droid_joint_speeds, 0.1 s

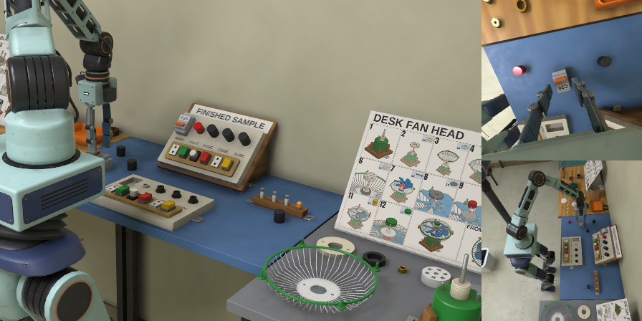R joints -56 49 -33 98 36 44 91, 467 274 79, 0 -1 -100, 100 9 0, 49. Torso joints 401. Base. Camera -805 -987 704, 79 50 -35, 54 -84 5

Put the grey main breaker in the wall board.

[0.06, 0.17, 0.10, -0.03, 0.09, -0.14, -0.05, 0.64, 0.000, 0.000, 0.000, 0.00]
